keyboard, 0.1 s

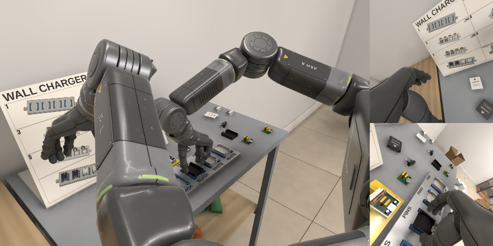R 39 486 644, 7 100 -6, 66 0 75, 47, tips 15 15 124, 23 77 126, 7 77 126, -10 42 57, -22 41 51. L -175 317 424, 0 100 0, 91 0 -42, 96, tips 15 12 123, 21 -106 124, 4 -106 125, -13 -107 122, -28 -104 102. Base. Camera 525, 1 48 88, 100 -3 0

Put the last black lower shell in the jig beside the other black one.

R> d9 r9 w14 z20 index 0 2 0 middle 0 2 0 ring 0 -1 3 little 0 0 2
